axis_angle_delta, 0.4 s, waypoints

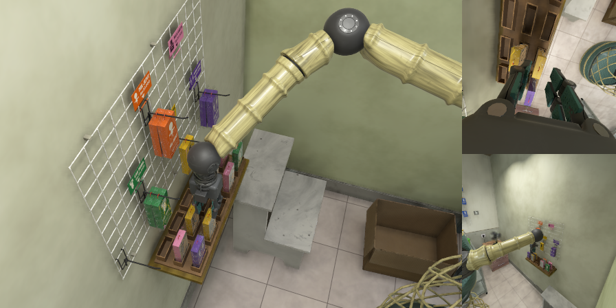R 868 -187 190, 0 0 -100, -97 23 0, 38. Base. Camera 740 496 1301, 5 -62 -78, -100 -8 0

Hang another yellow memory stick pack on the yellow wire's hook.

position: 0.0 -0.1 -2.8; rotation: 0.42 -0.91 0.08 0.1; gripper: 2.7
base: 0.0 0.0 0.0
